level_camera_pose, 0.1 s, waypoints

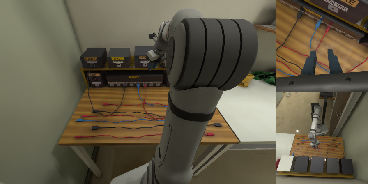R 83 333 605, -20 93 32, 84 -1 54, 24. Base. Head -21 41. Camera 1359, 0 66 76, 100 0 0
R521583401480593532584499554024 B500500500 E500500

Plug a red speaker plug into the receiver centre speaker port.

R501584396475593529576500566024 B499500500 E502501
